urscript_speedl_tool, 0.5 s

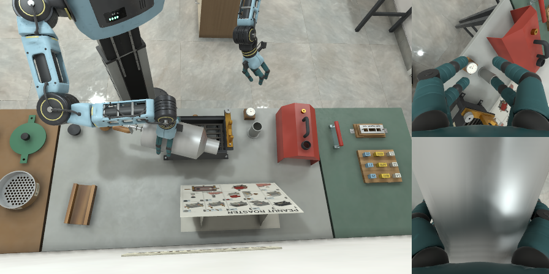R -65 953 354, 0 100 0, 23 0 97, 112, tips 19 -67 129, 19 70 128, -19 70 128, -19 -67 129. L 303 1004 653, 44 85 -27, 61 -51 -61, 34, tips 19 25 131, 19 -25 132, -19 -25 131, -19 25 131. Base. Camera 2026, 7 93 35, 100 -8 0

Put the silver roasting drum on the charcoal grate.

speedl(in_tool([-0.111, 0.115, 0.068, 0.00, 0.02, -0.42]), a=5) # right
rq_move(13) # right
set_thumb([0.000, -0.003, 0.000]) # right
set_index([0.000, -0.002, -0.002]) # right
set_middle([0.000, -0.002, -0.002]) # right
set_ring([0.000, 0.000, 0.000]) # right
speedl(in_tool([0.001, 0.000, 0.001, 0.00, 0.00, 0.00]), a=5) # left
rq_move(178) # left
set_thumb([0.000, 0.000, 0.000]) # left
set_index([0.000, 0.000, 0.000]) # left
set_middle([0.000, 0.000, 0.000]) # left
set_ring([0.000, 0.000, 0.000]) # left
set_base([0.000, 0.000, 0.000])
